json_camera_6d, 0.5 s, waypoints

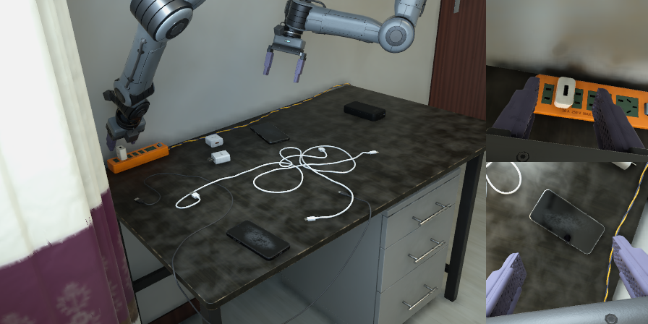R 125 -282 1509, -22 95 23, -91 -29 31, 94. L -360 -59 1373, -35 45 82, 79 -32 52, 58. Base. Camera 1380, -7 -89 -45
{"right": {"position": [0.125, -0.282, 1.509], "rotation": [-0.357, 0.139, -0.924, -0.907, -0.289, 0.307], "gripper": 0.094}, "left": {"position": [-0.360, -0.059, 1.373], "rotation": [-0.495, -0.835, 0.242, 0.794, -0.320, 0.517], "gripper": 0.058}, "base": [0.000, 0.000, 0.000]}

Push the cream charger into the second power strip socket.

{"right": {"position": [0.125, -0.282, 1.509], "rotation": [-0.357, 0.138, -0.924, -0.907, -0.289, 0.307], "gripper": 0.094}, "left": {"position": [-0.366, -0.036, 1.397], "rotation": [-0.502, -0.832, 0.235, 0.788, -0.329, 0.520], "gripper": 0.050}, "base": [0.000, 0.000, 0.000]}
